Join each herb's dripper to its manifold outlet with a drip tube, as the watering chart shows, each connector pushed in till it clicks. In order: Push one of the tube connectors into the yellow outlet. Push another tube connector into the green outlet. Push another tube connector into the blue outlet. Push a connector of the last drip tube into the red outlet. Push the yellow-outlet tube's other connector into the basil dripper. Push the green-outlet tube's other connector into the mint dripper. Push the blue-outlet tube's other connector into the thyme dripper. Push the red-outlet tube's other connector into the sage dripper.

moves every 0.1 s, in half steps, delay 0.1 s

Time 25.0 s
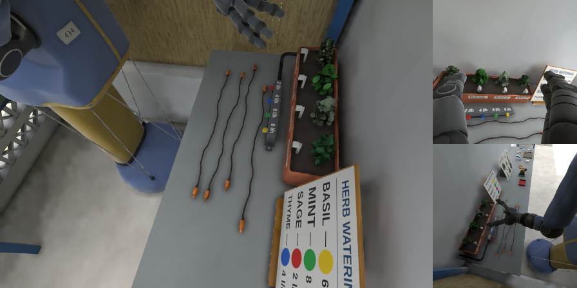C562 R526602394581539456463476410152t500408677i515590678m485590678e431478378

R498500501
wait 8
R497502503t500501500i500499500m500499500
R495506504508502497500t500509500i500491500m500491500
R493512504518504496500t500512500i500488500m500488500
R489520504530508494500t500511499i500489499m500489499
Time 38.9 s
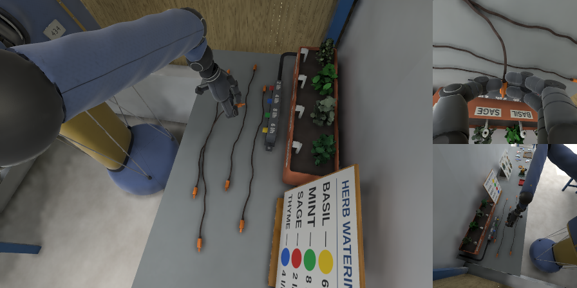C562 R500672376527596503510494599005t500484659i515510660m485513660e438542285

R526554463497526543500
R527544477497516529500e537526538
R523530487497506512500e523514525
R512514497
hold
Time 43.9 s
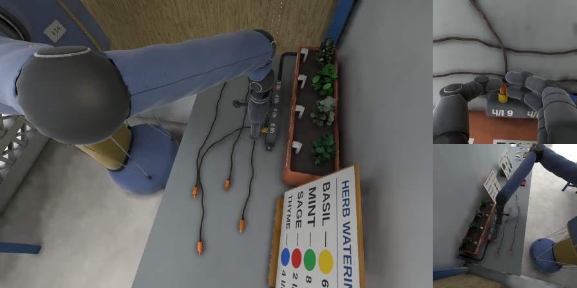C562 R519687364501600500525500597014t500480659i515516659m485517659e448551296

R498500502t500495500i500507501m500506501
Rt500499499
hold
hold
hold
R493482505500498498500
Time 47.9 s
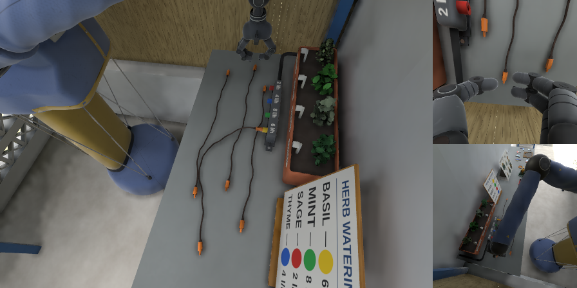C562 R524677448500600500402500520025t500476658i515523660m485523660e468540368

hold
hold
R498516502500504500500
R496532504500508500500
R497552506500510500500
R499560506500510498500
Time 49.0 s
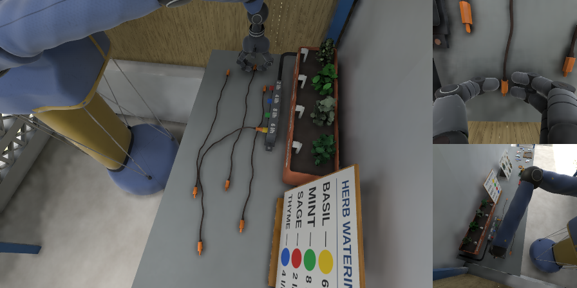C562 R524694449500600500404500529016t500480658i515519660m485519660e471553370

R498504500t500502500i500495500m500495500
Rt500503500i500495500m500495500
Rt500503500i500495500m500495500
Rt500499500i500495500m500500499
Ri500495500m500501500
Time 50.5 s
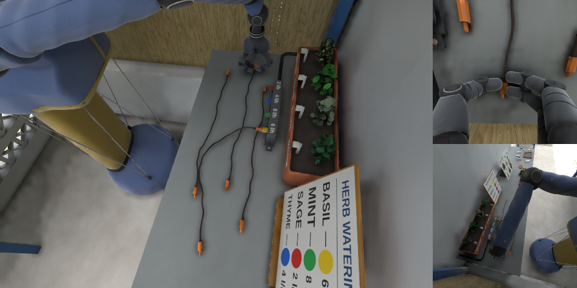C562 R524695449500600500404500529005t500484659i515510660m485513660e471553370

R496462498501502494500t500508496i500494497e492468487
R489434489506510483500e485450445
R483416478513518472500t500509495i500493496m500492496e477436408
R478418468520526461500
R471432463523532457500t500510494m500491495
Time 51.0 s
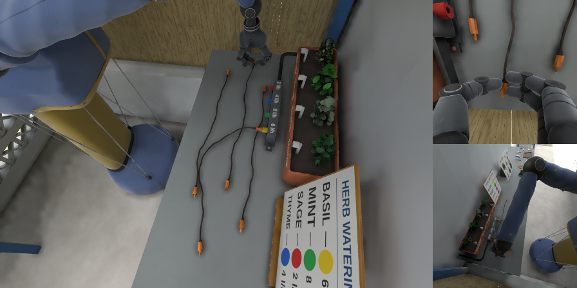C562 R522679446516598505409513538005t500484659i515510660m485513661e466539352

R470446455527534456500
R470452451531536458500
R467464443534538462500e471504395
R466470436534538468500e472512403
R469478423534540478500e470520401
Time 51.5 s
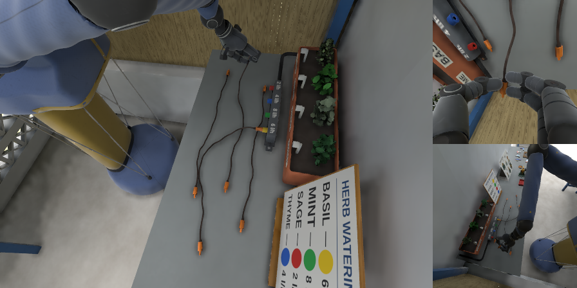C562 R515665432556581518437528572005t500484659i515510660m485513661e458537323

R470488415535542488500e466524403
R473502409531544504500e463520412
R479510408526544519500e462514420
R488518415520544530500e468508437
R497528422515542541500e474504455
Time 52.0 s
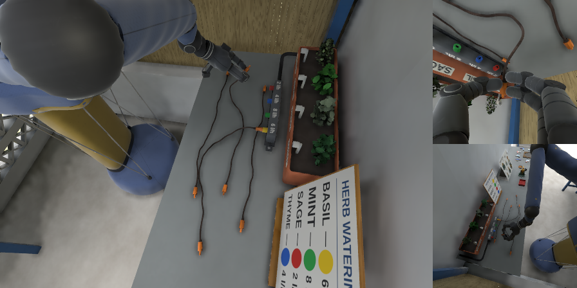C562 R509663408562577515472504596005t500484659i515510660m485513661e448541300

R504536431510540547500e487504475
R509538439504536552500e502510498
R516544444500536554500e516518516
R520552449498534555500e528526531
R531558456496530549500
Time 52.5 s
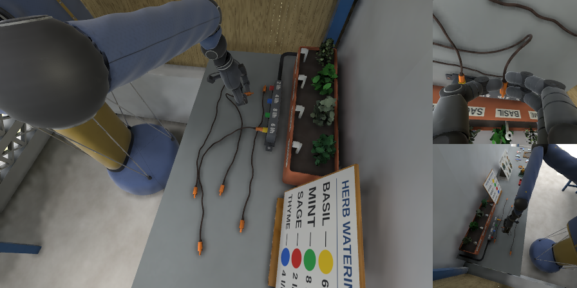C562 R510674390526596505509493599005t500484659i515510660m485513660e448544298

R538558461493524541500
R533548474493514527500
R523530489497506510500
R512514497498502502500
hold
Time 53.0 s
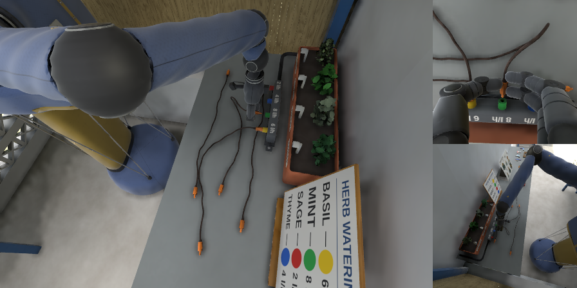C562 R517686382501600500525500597005t500484659i515510660m485513660e455552306

hold
hold
hold
hold
R500500502500498498500t500514492i500490494m500487494
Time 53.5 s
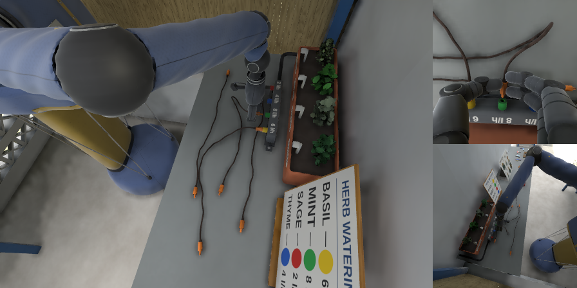C562 R518686382500600500525500597005t500484659i515510660m485513660e455552307

R504500502500494498500t500515491i500489493m500487493
R506500499500492500500
R506500499500496500500t500515491m500486493
R508500499
R510500499
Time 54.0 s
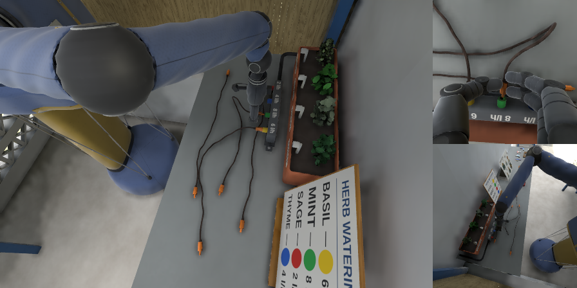C562 R520686382501600500521500598004t500484659i515510660m485513661e455552307

R510500499e503496508
R508500499
R510500499
R512502499
R514500498
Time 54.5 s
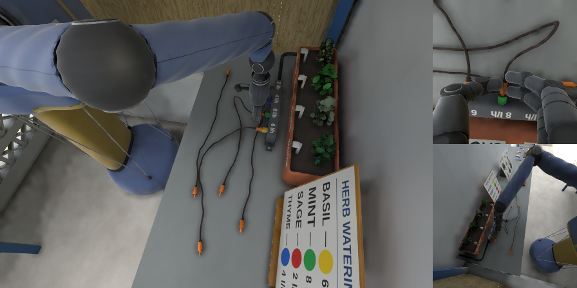C562 R522687381501600500521500598004t500485659i515510660m485513661e456552308

R516500498
R514500498
hold
hold
R502500502
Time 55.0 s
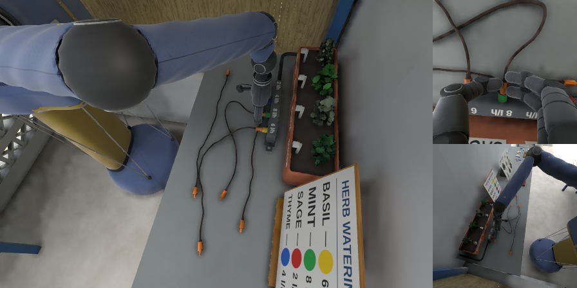C562 R523687381501600500521500598004t500485659i515509660m485513661e456552309

R496498504
R495498505
hold
hold
R496500502i500489493
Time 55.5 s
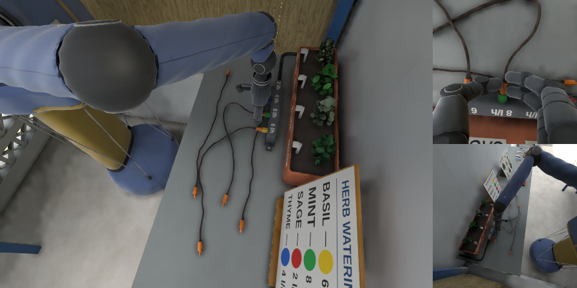C562 R523687381501600500521500598004t500485659i515509660m485513661e456552308

R498500502t500510494i500494495m500491495
Rt500500497i500505498m500502498
Rt500492500i500512499m500509499
Rt500491500i500513500m500510499
Rt500491501i500510501m500508501
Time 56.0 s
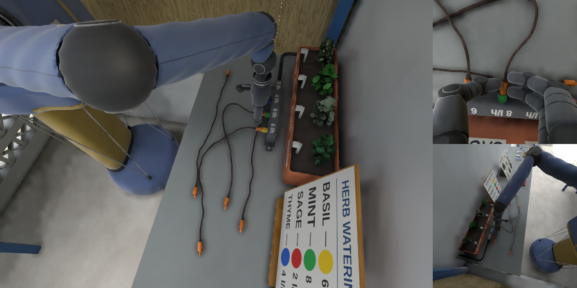C562 R523687381501600500521500598018t500479658i515519659m485519659e456552308

Rt500497501i500504501
R498500502m500501500
Rt500501500
hold
hold
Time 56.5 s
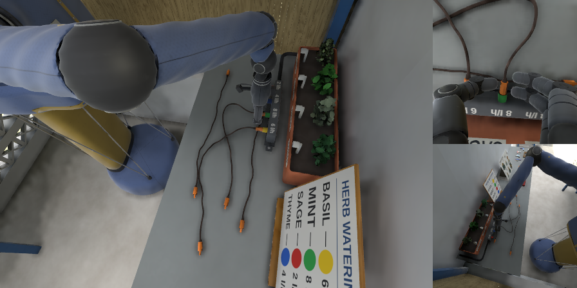C562 R523687381501600500521500598024t500476659i515523660m485523660e456552308

hold
hold
R498500504
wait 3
R495484507
R494468517
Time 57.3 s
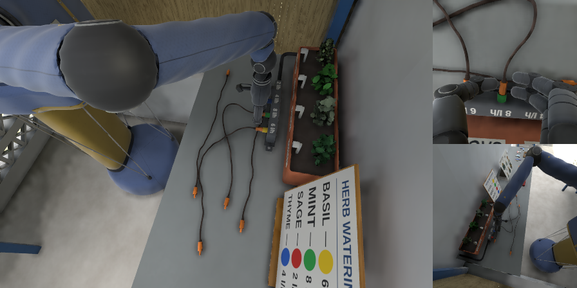C562 R522686382501600500521500598024t500476659i515523660m485523660e456551308

R503456542500504500500
R512452569500506500500e519476554
R523456590500506500500e527480575
R528468597500508502500e532492587
R529484593500508502500e532504587
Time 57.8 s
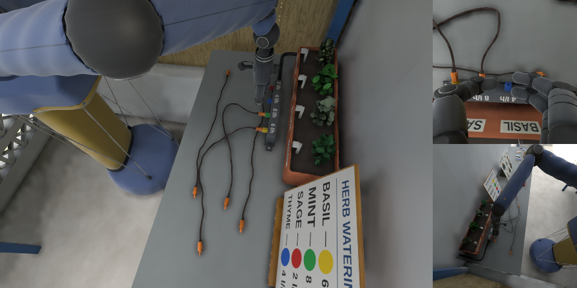C562 R528674402500600500527500596024t500476659i515523660m485523660e461546323

R530490585500506500500
R521498562
R512504537500502500500
R504504516
hold
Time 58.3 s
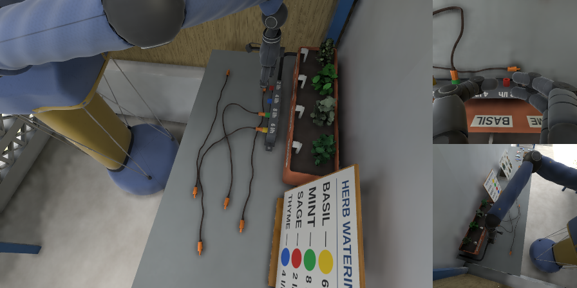C562 R532674414499600500530500596024t500476659i515523660m485523660e466548336

R498502502
hold
hold
hold
R496516502
R496534502500496498500
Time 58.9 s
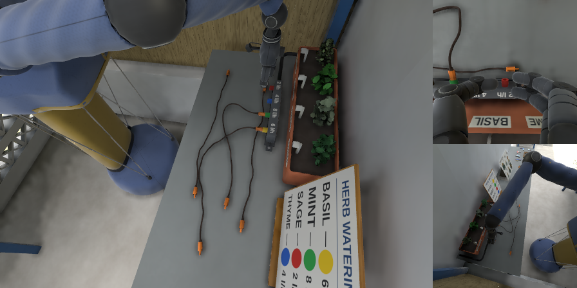C562 R532674414500600500529500596024t500476659i515523660m485523660e466549336

R496554500500494498500
R496562500500494498500e509532507
R496564500
R498556502500498500500
R498538500
